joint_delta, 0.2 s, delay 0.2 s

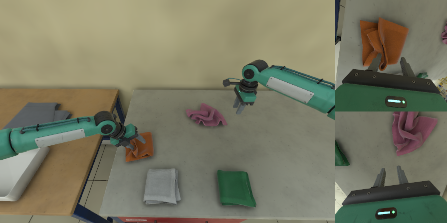R joints 79 50 -84 86 83 -87 -55, 652 -342 967, 0 -1 -100, 100 1 0, 34. L joints 64 51 -89 112 75 -52 74, 519 143 864, 11 -44 -89, 22 -86 46, 56. Torso joints 690. Base. Head 0 46. Camera 136 0 1482, 69 0 -72, 0 -100 0

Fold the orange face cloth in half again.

L532447474482466386560477 B500500500
